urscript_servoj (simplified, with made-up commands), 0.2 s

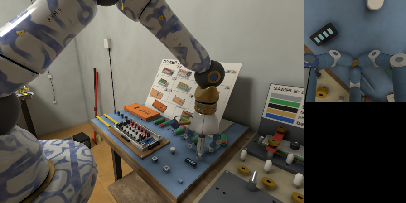R joints -11 40 -30 101 27 45 -71, 525 -93 869, 0 0 -100, 78 62 0, 10, tips 0 -14 133, 11 6 133, -11 6 133. Torso joints 529. Base. Camera 197 -349 1184, 48 81 -33, 86 -51 -1
servoj([-0.1898, 0.7064, -0.5196, 1.7705, 0.4735, 0.7889, -1.2384])
rq_move(237)
set_thumb([0.000, -0.014, 0.133])
set_index([0.011, 0.006, 0.133])
set_middle([-0.011, 0.006, 0.133])
set_torso([0.529])
set_base([0.000, 0.000, 0.0000])

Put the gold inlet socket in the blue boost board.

rq_move(229)
set_thumb([0.000, -0.015, 0.133])
set_index([0.013, 0.007, 0.133])
set_middle([-0.013, 0.007, 0.133])
set_base([0.000, 0.000, 0.0003])
